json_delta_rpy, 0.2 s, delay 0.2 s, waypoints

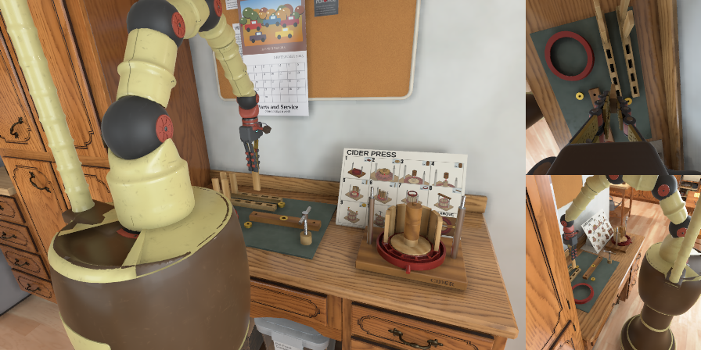R 665 188 212, 1 1 -100, 100 -5 1, 11. Base. Camera -343 -541 699, 76 52 -39, 53 -84 -9

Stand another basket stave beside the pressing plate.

{"arm": {"position": {"x": -47.9, "y": -91.9, "z": 21.1}, "rotation": {"roll": -0.6, "pitch": 0.5, "yaw": -4.0}, "grip": 0.06}, "base": {"forward": 0.4, "left": 0.9, "turn_left": 0.0}}
